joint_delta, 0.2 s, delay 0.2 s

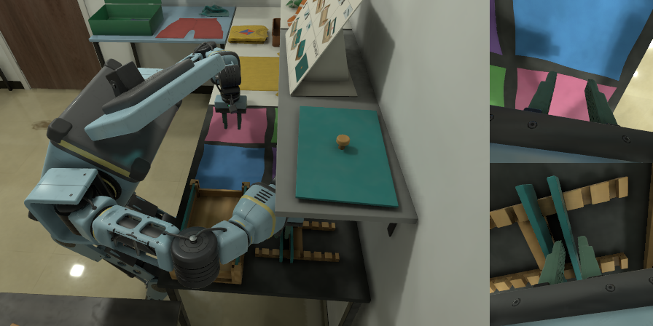R joints 129 23 -101 85 96 -82 -33, 571 -109 37, -1 0 -100, -100 -5 1, 20. L joints 123 70 -73 138 -78 101 -19, 357 288 131, 0 0 -100, -100 -4 0, 40. Torso joints 310. Base. Camera 563 -700 910, -12 71 -70, 99 14 -3

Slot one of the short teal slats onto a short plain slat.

R492500498500493506501500
